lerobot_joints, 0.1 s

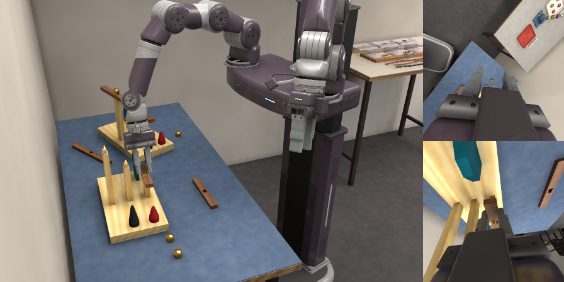R joints -4 61 9 84 45 26 68, 531 -88 114, 9 32 -94, -96 27 0, 23. L joints 35 1 14 124 -2 21 76, 352 393 361, 27 20 -94, 90 31 32, 46. Torso joints 812. Base. Camera 1012 981 845, -50 -72 -48, -82 58 -1
{"right_j1.pos": -3.6, "right_j2.pos": 60.7, "right_j3.pos": 9.4, "right_j4.pos": 83.9, "right_j5.pos": 45.5, "right_j6.pos": 26.3, "right_j7.pos": 68.1, "right_grip.pos": 25, "left_j1.pos": 34.8, "left_j2.pos": 1.2, "left_j3.pos": 14.5, "left_j4.pos": 124.3, "left_j5.pos": -1.5, "left_j6.pos": 20.6, "left_j7.pos": 76.4, "left_grip.pos": 49, "t1.pos": 811.7, "forward.pos": 0.0, "left.pos": 0.0, "turn_left.pos": 0.0}

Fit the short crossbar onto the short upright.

{"right_j1.pos": -3.6, "right_j2.pos": 61.4, "right_j3.pos": 9.7, "right_j4.pos": 83.3, "right_j5.pos": 46.0, "right_j6.pos": 26.1, "right_j7.pos": 67.5, "right_grip.pos": 0, "left_j1.pos": 34.7, "left_j2.pos": 1.2, "left_j3.pos": 14.5, "left_j4.pos": 124.3, "left_j5.pos": -1.5, "left_j6.pos": 20.6, "left_j7.pos": 76.5, "left_grip.pos": 49, "t1.pos": 811.7, "forward.pos": 0.0, "left.pos": 0.1, "turn_left.pos": 0.0}
